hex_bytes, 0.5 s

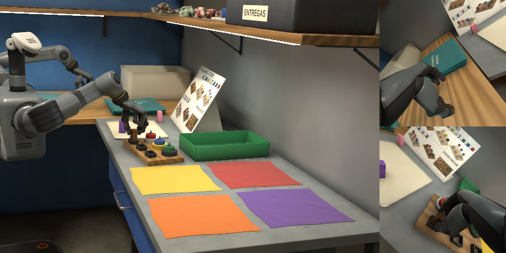R -194 477 1810, 1 100 1, 89 -1 45, 20, tips 16 28 124, 25 65 125, 6 64 125, -13 42 56. L -502 447 2390, 1 100 1, -87 1 -49, 65, tips 17 -6 124, 27 -87 124, 6 -88 124, -13 -40 67. Base. Camera 549, 1 24 97, 100 -5 0

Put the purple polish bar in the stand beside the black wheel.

80080080080080080090680C78480180F87F8008008808008037EB876800800800800800800552800800800800800800800800800800800800800800800
